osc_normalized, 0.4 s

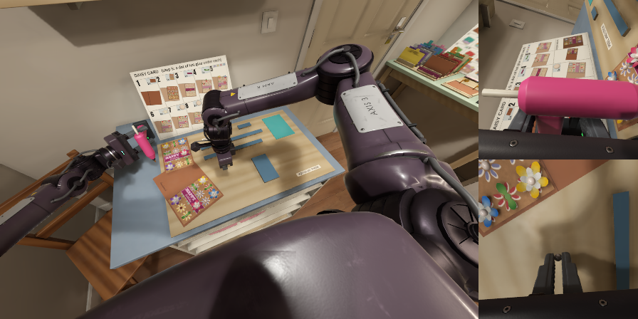R 471 -107 50, 0 0 -100, 99 -10 0, 9. L 660 136 145, 51 -85 -11, -21 0 -98, 48. Base. Head -23 55. Camera 124 -27 600, 53 -22 -82, -38 -92 0

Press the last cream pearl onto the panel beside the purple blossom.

[-0.246, 0.554, -0.008, -0.012, -0.003, -0.412, 0.89, 0.000, 0.002, 0.000, 0.000, 0.000, 0.000, 0.14, 0.000, 0.000, 0.000, 0.000, 0.000]
